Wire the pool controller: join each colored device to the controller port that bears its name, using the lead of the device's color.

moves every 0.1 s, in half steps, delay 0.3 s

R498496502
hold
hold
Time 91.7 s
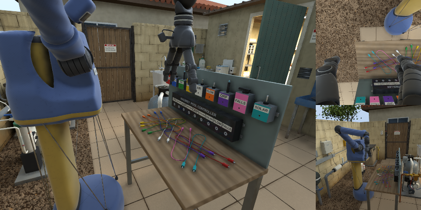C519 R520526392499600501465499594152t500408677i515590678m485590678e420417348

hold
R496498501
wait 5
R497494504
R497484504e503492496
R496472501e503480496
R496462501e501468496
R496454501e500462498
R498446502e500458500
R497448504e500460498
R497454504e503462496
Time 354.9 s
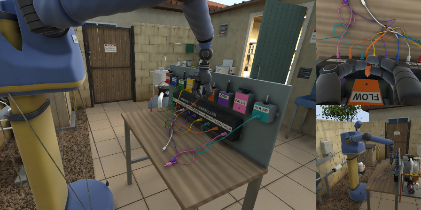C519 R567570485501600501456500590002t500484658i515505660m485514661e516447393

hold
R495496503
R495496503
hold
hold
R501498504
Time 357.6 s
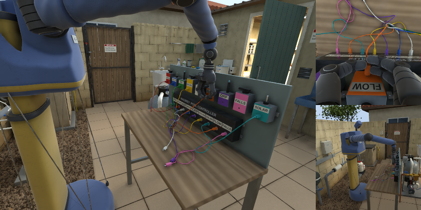C519 R575570489500600500459500591002t500485659i515504660m485514661e519449401

Re502498511
R514494511
hold
hold
hold
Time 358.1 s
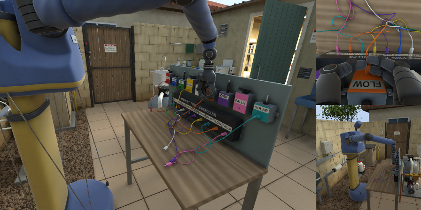C519 R576570489503600501459501591002t500484659i515504660m485514662e518448401

R509496508t500519487i500487491m500483489
R505496505t500507494i500500497m500494495
R501496504t500494500i500515500m500507498
R497496504500500500500t500489500i500519501m500511499
R495496503t500488501i500520501m500512499
R492492500500498500500i500512501m500511500
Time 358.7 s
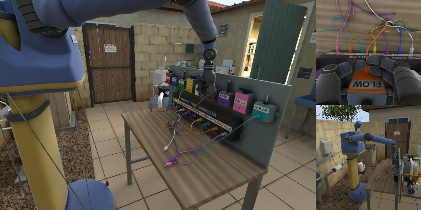C519 R576570489504600501459501591004t500484658i515506659m485515661e518448401

R488474498500492500500t500497500i500505500m500508500
R481458494498484500500m500505500
R470444488498464500500t500501500i500499500m500499500e489460484
R459438480500444502500m500497500
R456444475500432502500m500496500
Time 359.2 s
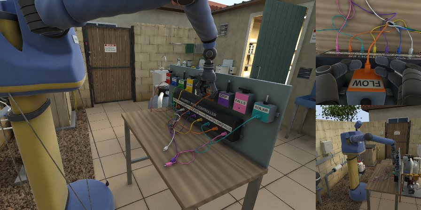C519 R574566489504600501453501588033t500472658i515526660m485529660e517445398

R454464473500428502500
R456478475498428502500
R458486475498428502500e485478473
R456492477500428502500e485478475
R454500475500428502500e485484473
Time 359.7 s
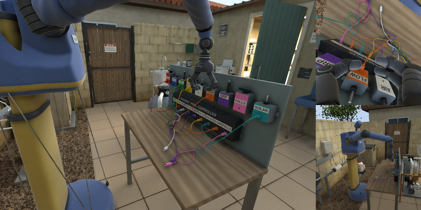C519 R565555483502600502414501551030t500473659i515525660m485526660e512435388

R454506473498428500500
R454510475498428500500
R454516475500428500500
R456522475500428500500e489500473
R454526473498428500500e492500480
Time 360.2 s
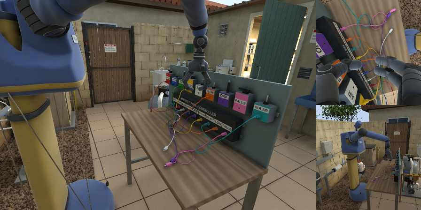C519 R552555474500600502402501479030t500473659i515525660m485526660e508430380

R454530473498428500500e493522472
R454536473500428502500e495542464
R454540473500428500500
R454546473500428500500
R454552475498426500500e496548467
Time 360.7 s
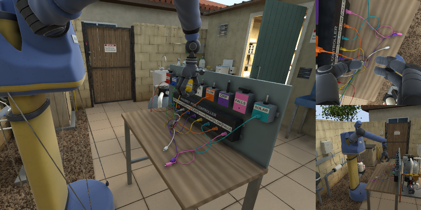C519 R541564467499600501437500423030t500473659i515525660m485526660e505433372

R454560475498426500500e498556469
R454566473500428500500e496566469
R458572473500430498500e493568464
R458582473500430498500
R458592475500430498500
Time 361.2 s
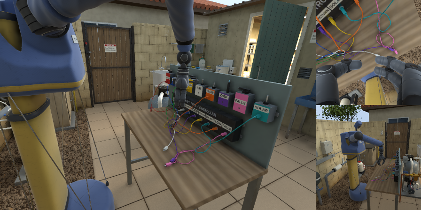C519 R531577460499600500494500400030t500473659i515525660m485526660e504445365

R460600476500430500500
R462610478500430500500e506550501
R465614479500434498500e505558503
R474602485500448498500e499574494
R482584488502464498500
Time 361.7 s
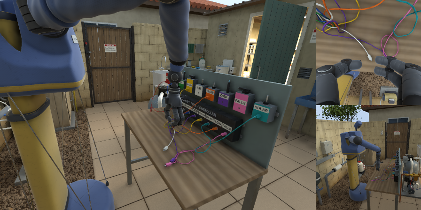C519 R519606452499600499562500421030t500473659i515525660m485526660e505460363

R491556494502478498500e495546493
R496532499500488498500e498532500
R498514502e500514500
hold
hold
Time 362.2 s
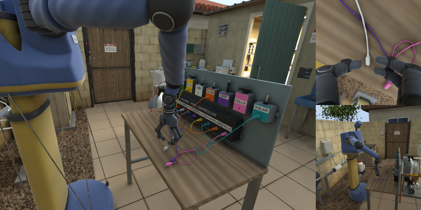C519 R516626449500600500583500444030t500473659i515525660m485526660e506473363

hold
R497506504500498500500t500502500i500497500m500497500
R497518505t500504500i500495500m500495500
R495528505500496500500
R495532505502496500500t500504500i500495500m500495500
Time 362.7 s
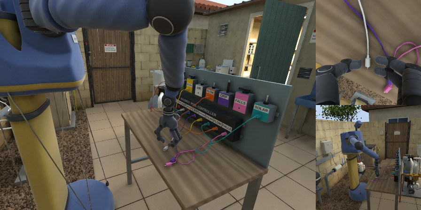C519 R516627449500600500583500445030t500473659i515525660m485526660e506474364

R497528504t500503500i500495500m500495500
R498518502500498500500t500503500i500495500m500495500
R498506502t500503500i500495500m500495500
Rt500504500i500495500m500495500
R498498500t500504500i500495500m500495500
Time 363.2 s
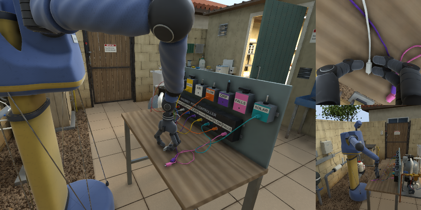C519 R515635450499600500585501447017t500478659i515518660m485518660e507479366

R498500500t500501500i500495500m500499500
Rt500499500i500495500m500501500
Ri500495500
Ri500495500
Ri500495500
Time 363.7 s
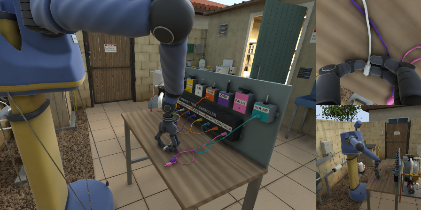C519 R515636450499600500585500447009t500481659i515512660m485514660e507479367

Rt500502500i500499500
Rt500509496i500495497m500494497
Rt500517491i500489493m500487494
Rt500521487i500484490m500483491
Rm500483491
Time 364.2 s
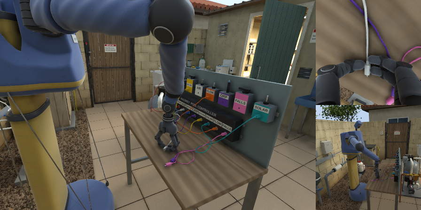C519 R515636450500600500585500447009t500480659i515508660m485515660e507479366

R496498501i500483490
R494488501500502500500t500518489
R494472501500504500500t500517490i500484491
R491446504500512500500t500514493i500487493m500486493
R488424508500524500500t500513493i500488493m500487493
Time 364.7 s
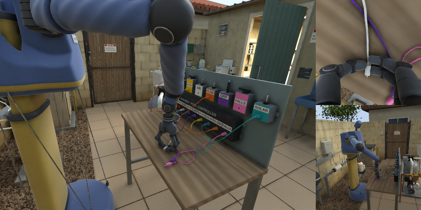C519 R515635450500600500585500447004t500485657i515508660m485514660e507479366

R484414511498540500500t500514492i500487492m500486493e493460482
R483414515498554500500t500516491i500485491m500484492e495462485
R484422519500558500500t500518489i500483490m500483490
R484432519500558502500t500519488i500483489m500482489
R486440520500560502500i500483489
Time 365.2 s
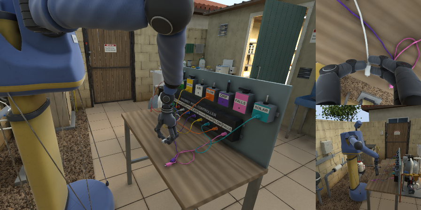C519 R512617452500600500566500425004t500484657i515508660m485514661e505470361

R486444520498560502500
R488446520498560502500e504476509
R491448523500558500500
R495450525500558500500
R495454525500560500500
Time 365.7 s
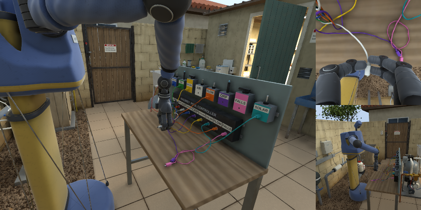C519 R509601456500600500516500401003t500485657i515508660m485514661e504464361

R501456527500560500500
R503456527500558502500e507482516
R504458531500558502500e510482522
R506460532498560500500e511482518
R508462530498560500500
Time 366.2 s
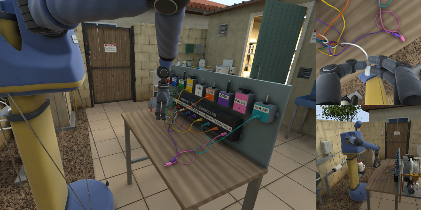C519 R509590462500600500467500406003t500485657i515508660m485514661e506460364

R512462533500558500500
R512464533500558500500
R516466534500558500500
R517466536500558500500e511482529
R517468536500560500500e511454539
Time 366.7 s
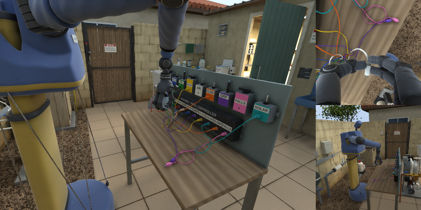C519 R512579471500600500419500441003t500485657i515508660m485514661e509456370

R519468536500560500500e509458535
R521470537500558500500e509480526
R523474537500558500500e511496529
R527474538500558500500e509478535
R529478538500558500500e509466538
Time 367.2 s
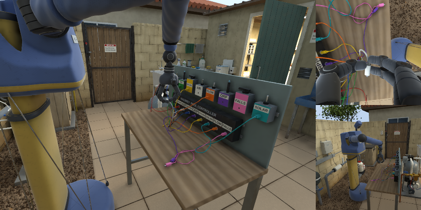C519 R517572480500600500401500487003t500485657i515508660m485514661e512448379

R535478540500560498500e509478536
R537484540500560498500e511500535
R543488539500558498500e512508533
R551494541500558498500e513512535
R560498545502558498500e514516542
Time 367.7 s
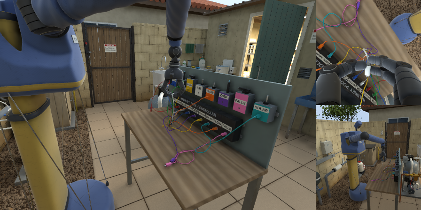C519 R526567490500600500409500541003t500485657i515508660m485514661e515442390

R568502550502556498500
R574506549500550498500
R569508544500536498500
R558510536500522498500
R538506522500510498500e507508534
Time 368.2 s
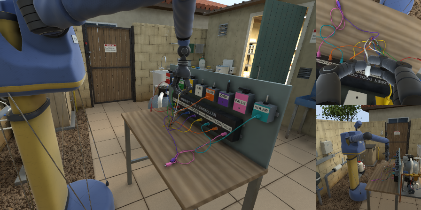C519 R545567503501600501446500584003t500485657i515508660m485514661e519446403

R522504513
R509498506501500496500t500518489i500484490m500483490
Rt500515492i500486492m500486492
Rt500513493i500487493m500487493
hold
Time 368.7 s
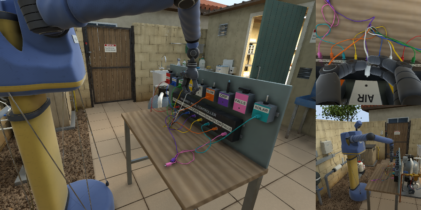C519 R555569509501600501456500590003t500485657i515508660m485514661e520448410

R498498502500500500500t500514492
R501498504
R507498505500500502500
R515500509
R520500512500500502500
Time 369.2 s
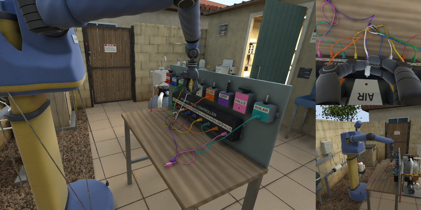C519 R555569509502600501456500590004t500485658i515508661m485514661e520448411

R520500512
R516498509
R513496507498502500500
R509496506
R509496508
